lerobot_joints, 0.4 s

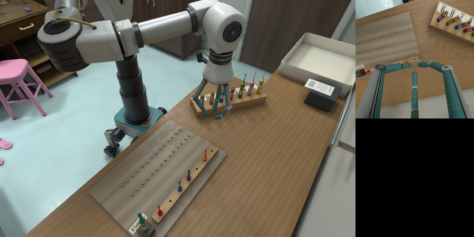R joints 79 53 -76 101 83 -95 14, 601 -303 212, 1 0 -100, 84 54 1, 24, tips 0 -18 199, 16 9 199, -16 10 199. Torso joints 395. Base. Camera 724 -790 724, -31 60 -74, 89 45 -1
{"j1.pos": 78.9, "j2.pos": 52.7, "j3.pos": -76.5, "j4.pos": 100.7, "j5.pos": 82.6, "j6.pos": -94.7, "j7.pos": 14.1, "grip.pos": 14, "thumb_x.pos": 0.0, "thumb_y.pos": -18.4, "thumb_z.pos": 199.2, "index_x.pos": 15.6, "index_y.pos": 8.9, "index_z.pos": 199.0, "middle_x.pos": -15.9, "middle_y.pos": 9.6, "middle_z.pos": 199.1, "t1.pos": 395.0, "forward.pos": 0.0, "left.pos": 0.0, "turn_left.pos": 0.0}

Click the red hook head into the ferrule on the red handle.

{"j1.pos": 74.6, "j2.pos": 61.1, "j3.pos": -76.0, "j4.pos": 96.0, "j5.pos": 81.5, "j6.pos": -90.4, "j7.pos": -4.6, "grip.pos": 14, "thumb_x.pos": 0.0, "thumb_y.pos": -17.9, "thumb_z.pos": 199.2, "index_x.pos": 14.9, "index_y.pos": 8.4, "index_z.pos": 199.0, "middle_x.pos": -16.0, "middle_y.pos": 9.7, "middle_z.pos": 199.1, "t1.pos": 395.0, "forward.pos": -0.2, "left.pos": 0.0, "turn_left.pos": 0.0}
